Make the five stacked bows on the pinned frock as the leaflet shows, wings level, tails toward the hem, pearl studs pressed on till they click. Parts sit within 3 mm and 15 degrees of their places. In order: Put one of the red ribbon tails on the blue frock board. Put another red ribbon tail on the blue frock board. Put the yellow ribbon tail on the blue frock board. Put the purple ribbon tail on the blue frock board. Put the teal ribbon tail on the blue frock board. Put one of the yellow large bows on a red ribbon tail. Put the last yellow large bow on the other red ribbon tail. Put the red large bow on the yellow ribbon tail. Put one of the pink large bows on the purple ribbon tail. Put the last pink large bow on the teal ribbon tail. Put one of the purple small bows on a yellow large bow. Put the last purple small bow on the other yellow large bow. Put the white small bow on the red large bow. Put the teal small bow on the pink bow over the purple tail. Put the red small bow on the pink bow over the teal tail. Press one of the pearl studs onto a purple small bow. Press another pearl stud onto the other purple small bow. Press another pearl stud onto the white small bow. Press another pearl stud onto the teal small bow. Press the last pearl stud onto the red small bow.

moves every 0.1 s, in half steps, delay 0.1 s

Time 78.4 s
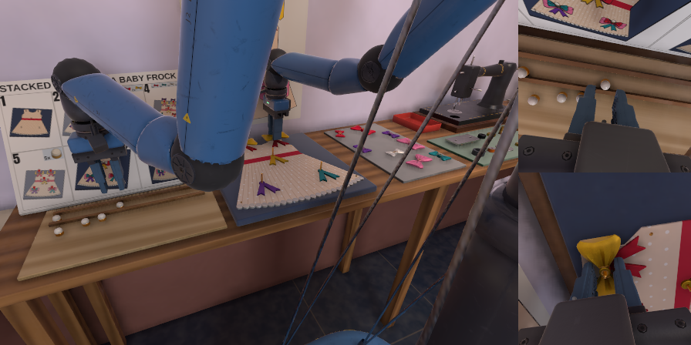C530 R511588462500600500536500407024e564523402 L418581376500600500593500536024e481539331

hold
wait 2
R500500500500500500515
R500500500500500500509
hold
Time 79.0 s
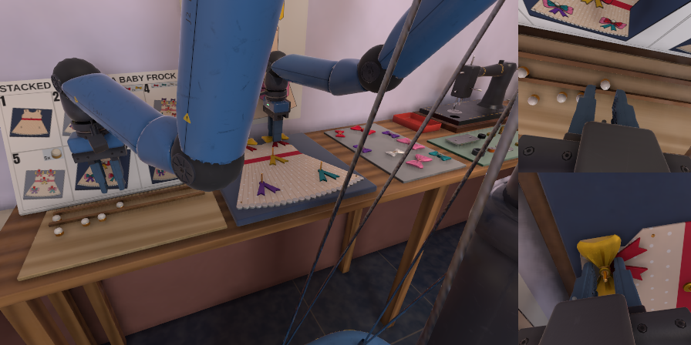C530 R511589462500600500536500407024e563523402 L418581376500600500593500536024e481539331

hold
hold
hold
hold
hold
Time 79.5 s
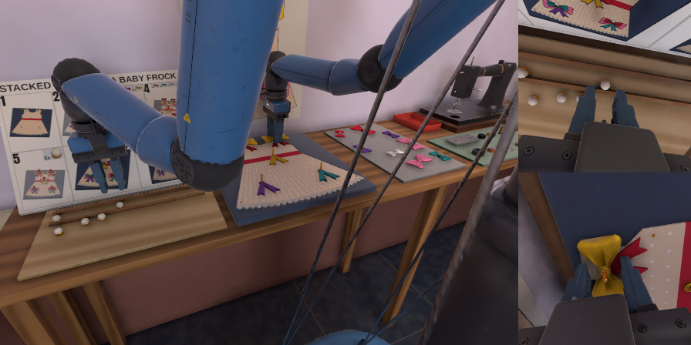C530 R511589462500600500536500407039e563523402 L418581376500600500593500536024e481539331

R502500499500500500505
hold
hold
R500498500
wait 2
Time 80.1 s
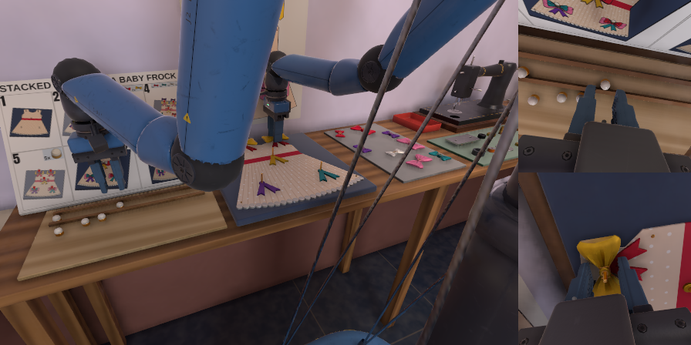C530 R511589462500600500536500407033e564523402 L418581376500600500593500536024e481539331

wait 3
R500488500
R502474499
R507460501500496500500
R520454506500488500500
